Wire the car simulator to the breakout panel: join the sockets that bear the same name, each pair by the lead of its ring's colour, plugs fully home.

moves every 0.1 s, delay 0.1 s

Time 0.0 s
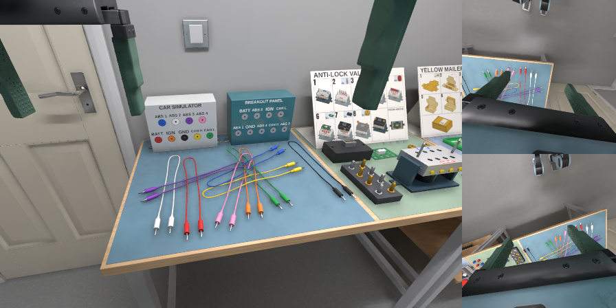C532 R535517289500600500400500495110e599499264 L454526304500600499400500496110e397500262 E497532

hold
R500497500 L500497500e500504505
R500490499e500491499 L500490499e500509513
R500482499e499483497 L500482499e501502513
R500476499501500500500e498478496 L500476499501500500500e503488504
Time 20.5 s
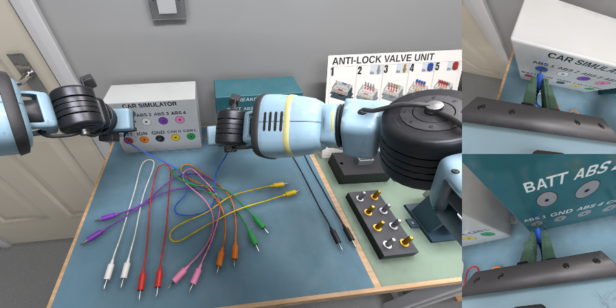C546 R491616373493574567599500510011e556548296 L423600365493574567599500510011e377535276 E500546

R499500509e493500500 L499500509
R499500513 L499500512
R499500515 L499500514
R499500515 L499500514
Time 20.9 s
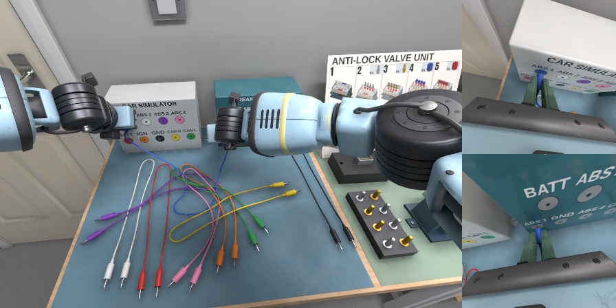C546 R491616375493574567599500510011e554548297 L423600368493575566599500510011e378533277 E500546

R498500518 L498500517
R498500518 L498500517
L499499513
R499499510 L499499509
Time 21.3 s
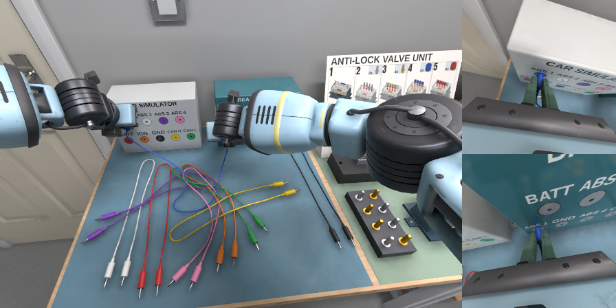C546 R490616377494575565600500510011e551549297 L422601370493576565599500510011e379534279 E500546

R500499506 L499499506
R500499502 L500499502
R500499499 L500499499
R500499499 L500499498
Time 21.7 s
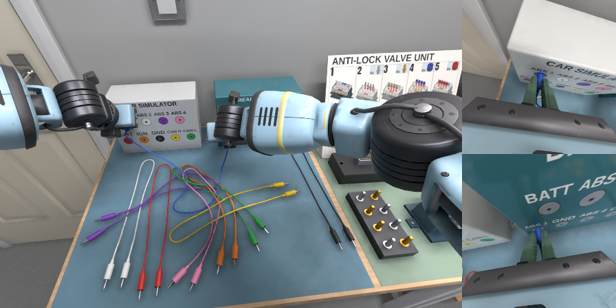C546 R491616376493575566599500510011e553548296 L423600368493575566599500510011e379534277 E500546

R500499499
hold
hold
R500499499500500500512 L500499498500500500512
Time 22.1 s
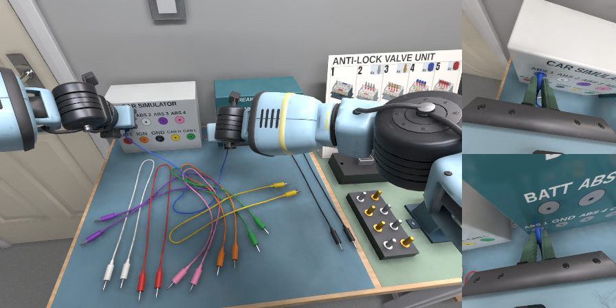C546 R491616375493574567599500510011e554548296 L423601368493574567599500510011e378534276 E500546

hold
hold
hold
R501498497 L501498497
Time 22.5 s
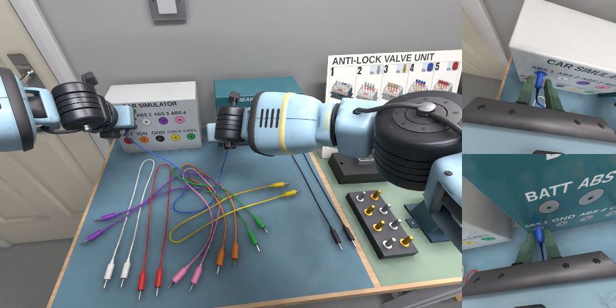C546 R491616375493574567599500511023e554548296 L423600368493574567599500510023e378534277 E500546

R501493490 L501494491
R502486483 L502488483
R503480477 L502484477
R505476475500503500500e515476499 L505483477500502500500e489489488
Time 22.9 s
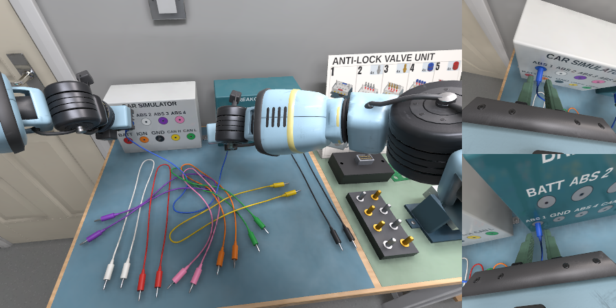C546 R491611369493574567599500511023e559543296 L423596361493574567599500510023e374532273 E500546

R510476475500508500500 L509486481500506500500
R518481476500513500500 L517491489500512500500
R527488476500518500500 L526497496500518500500
R538495473499521500500 L537500500500522500500e507497506
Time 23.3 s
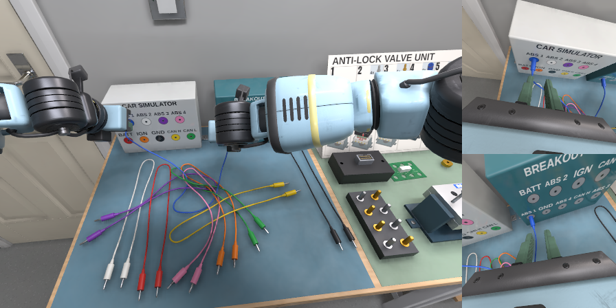C546 R497602359502574568600500497023e564536296 L429591356502574567600500497023e372530270 E500546

R546498467499521500500 L548500500500524500500e513496512
R551500462500521500500 L557499499500524500500e520495517
R553501459500521500500e528493493 L562500498500523500500e525495520
R553502457499522500500e528494492 L564500496500523500500e528497521
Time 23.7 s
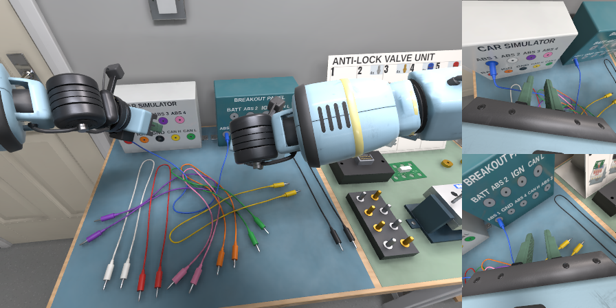C546 R517601344522574564594501466023e574531294 L450591355525574562593500463023e377527274 E500546

R552499457499522500500e529495491 L565498494500524500500e529497521
R550503455499522499500e528501492 L565505491499524500500e532501523
R544501458500522499500e524500492 L566505490500523500500e534503522
R535502463499520500500 L566513488501523500500e537509521
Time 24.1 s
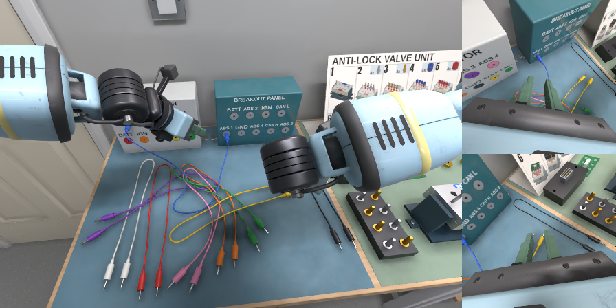C546 R538602326541574554579501439023e586530290 L478592352545575549574500433023e390527284 E500546

R523501472499516500500 L566519487501524500500e541516521
R513501483499511499500 L561526485500524500500
L555530483500523500500
R501502498499502500500 L545537480500523500500
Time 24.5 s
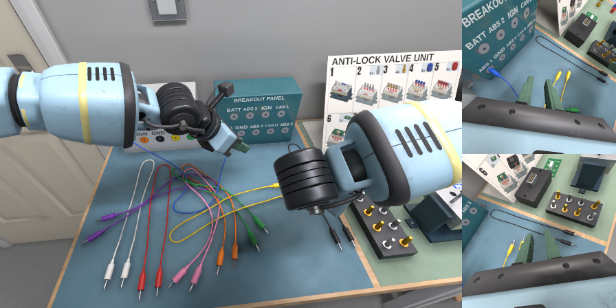C546 R547602316551574544565500424023e591531288 L506602346559575531546500411023e407534293 E500546

R500500500 L535535479501522500500
L523531483501517500500
L512525490500510500500
L504519495500505500500
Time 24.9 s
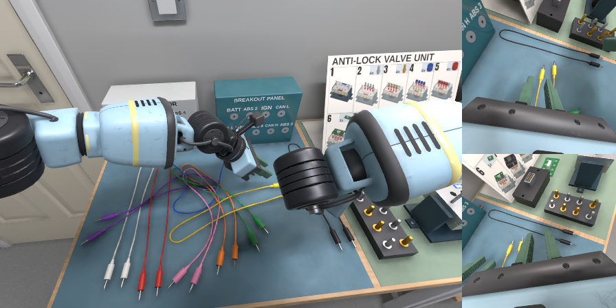C546 R547602316551574543565500424023e591532288 L520616338565574513520500402023e418551296 E500546

L501512498
L500506500
hold
hold
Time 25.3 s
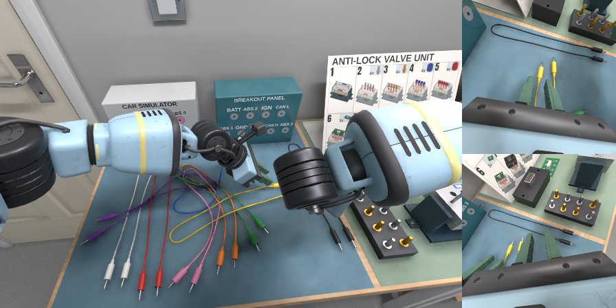C546 R547602316551574543565500424023e591532288 L520621337566574512517500402023e420556296 E500546

hold
L504503501
L509506501
L515511501
L517514502
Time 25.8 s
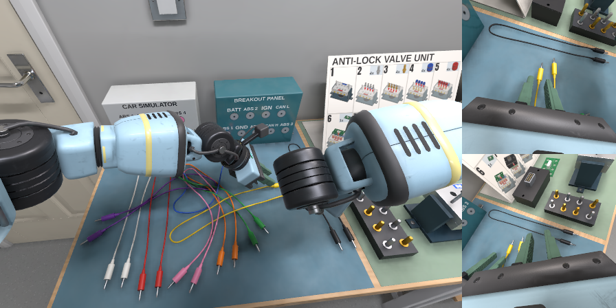C546 R547602316551574543565500424023e591532288 L523622337566574511517500402023e422557296 E500546

L515516501
L511516501
L506512501
L503507500
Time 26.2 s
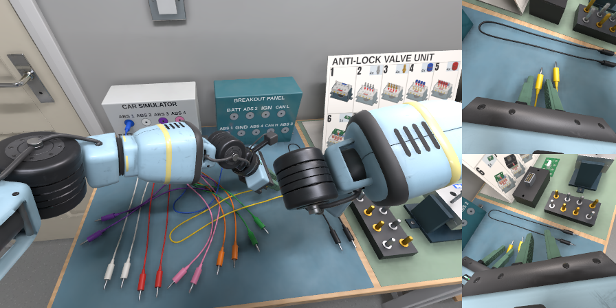C546 R547602316551574543565500424023e591532288 L529629338566575511517500402023e429562295 E500546

L500503501
hold
hold
L500503500500500500477
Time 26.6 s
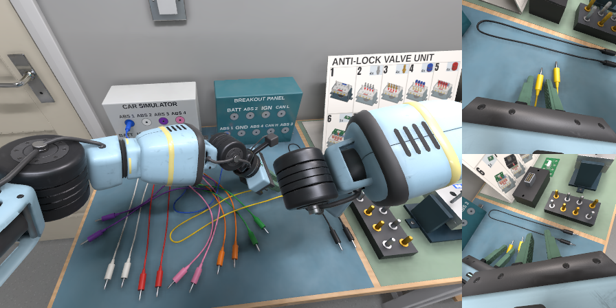C546 R547602316551574543565500424023e591532288 L529630338566574512517500402023e430563295 E500546

hold
hold
hold
hold
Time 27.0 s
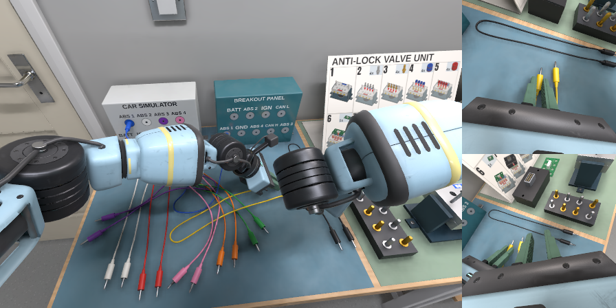C546 R547602316551574543565500424023e591532288 L529630338566574511517499401011e430564295 E500546

hold
R498500492500503500500 L499497502
R494500484500506500500 L496489504
R487501479500509500500e476495508 L484476512
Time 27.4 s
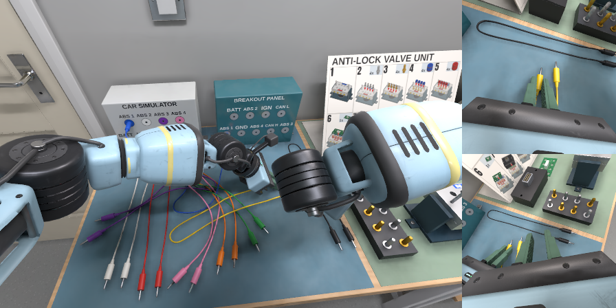C546 R546602313552574542562500422023e590532288 L529629338566574511517500401011e429563295 E500546

R481503480500510500500e465484510 L469467521
R476508495500511500500e461489510 L451463525e464483499
R474514514500511500500e464504510 L439463522e455482494
R474521535500510500500 L436468509e448483489
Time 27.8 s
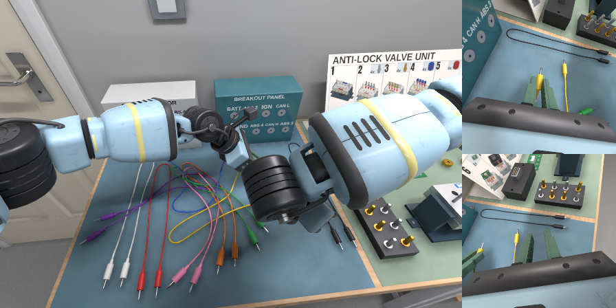C546 R538604309558574534550501413023e578528292 L513614347566574512518500402011e419557296 E500546

R474527547500510500500 L437477492
R480527543500509500500 L441484474
R486525530500507500500 L446493460500501500500
R494518515 L460499460
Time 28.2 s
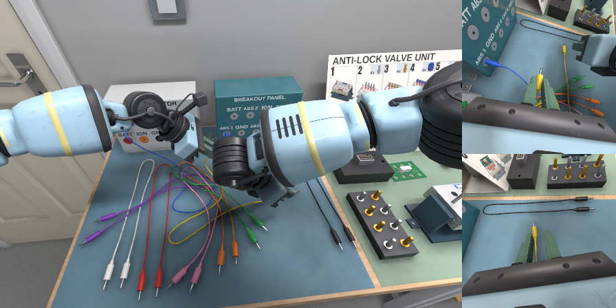C546 R528615325563574524536500407023e563538296 L486605341566574512518500402011e395550288 E500546

R498512505 L475501470
L489501484
L497501494
hold
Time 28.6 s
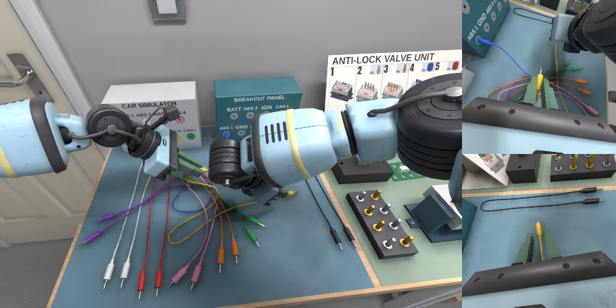C546 R527620328563574523535500406023e559543296 L477605331566574512517500401011e380549279 E500546

hold
R504503501500501500500
R507506503500502500500
R511511505500503500500
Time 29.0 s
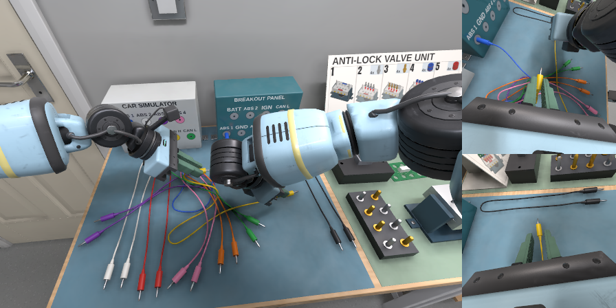C546 R528620328563574523534500406023e559543296 L477605331566574511517500401011e380549279 E500546

R512514506500503500500
R511516505500502500500
R508516503500502500500
R505512502
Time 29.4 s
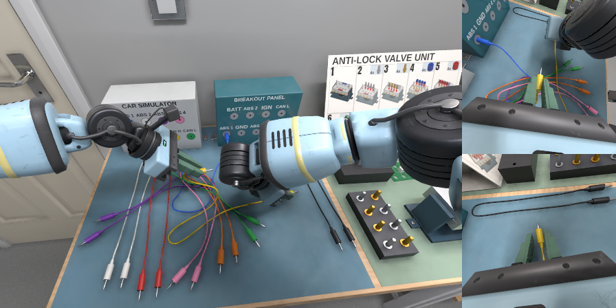C546 R532626331564574520530500405023e561546296 L477605331566574511517500401011e380549279 E500546

R502507501
R500503500
hold
hold
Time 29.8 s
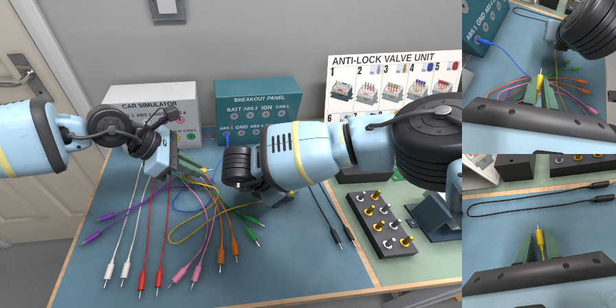C546 R533629331564574520529500404023e561549296 L477605331566574511517500401011e380549279 E500546

R500503500500500501477
hold
R500503500
hold
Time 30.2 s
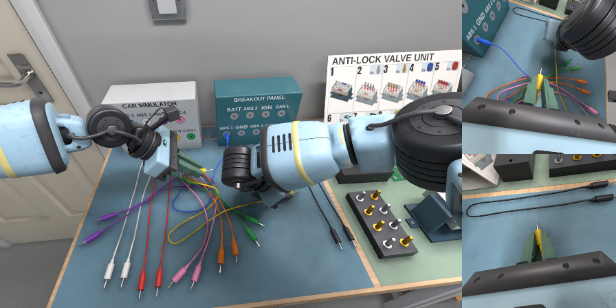C546 R533629331564574520529500404011e561549296 L477605331566574511517500401011e380549279 E500546

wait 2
R500496502500499501500 L499497501
R499487504500497501500 L498494503500497500500
R498472513500490500500 L492489510500489500500e496486497
R496461522500482499500 L485485517500480500500
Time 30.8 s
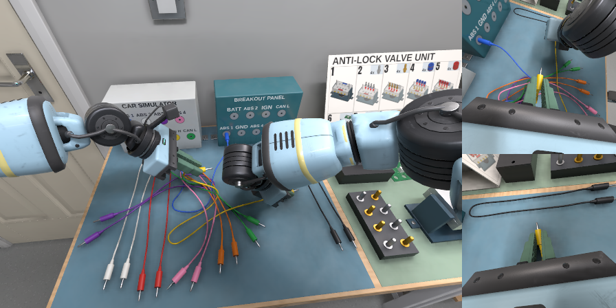C546 R533626331563575521531500405011e562547296 L476604331566574512518500402011e379548278 E500546

R495454529500476500500e511464497 L478483521500473500500
R495455531500473500500e515464495 L473485521500470500500
R495462531500472500500e519469493 L471491519500469500500
R495472530500471500500 L471500517500468500500
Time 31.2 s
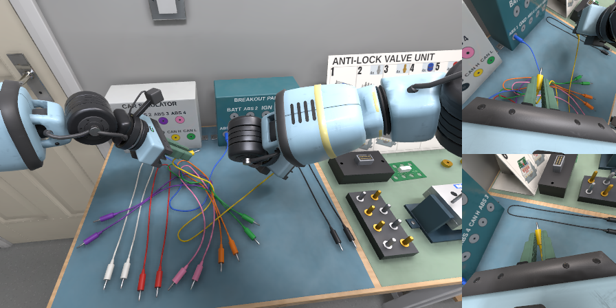C546 R531608343553574541560500420011e567532295 L468597339557574535552500415011e376539275 E500546

R495488527500471500500 L474511517500468500500
R496506524500472500500 L478521517499468499500
R497520522501472500500 L486527519500468499500
R497526520501471500500e519512497 L493529521500468500500e523522520
